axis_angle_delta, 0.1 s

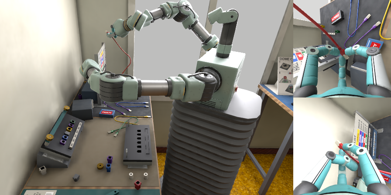R 638 73 456, 90 -18 -40, -39 8 -92, 15, tips 0 28 100, 8 5 147, -9 5 147. L 583 169 173, 12 -70 -70, -83 32 -45, 14, tips 0 16 131, 13 -7 131, -12 -6 131. Base. Camera -113 997 697, 41 -77 -48, -87 -49 5

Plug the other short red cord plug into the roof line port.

right position: 0.1 0.0 0.2; rotation: -0.53 -0.64 0.55 0.8; gripper: 1.8; thumb: 0.0 0.0 0.1; index: -2.0 -0.2 -1.0; middle: 2.0 -0.2 -1.0
left position: 0.0 0.0 0.0; gripper: 0.0; thumb: 0.0 -0.6 -0.4; index: -0.3 0.5 -0.4; middle: 0.1 0.2 -0.1
base: 0.0 0.0 0.0
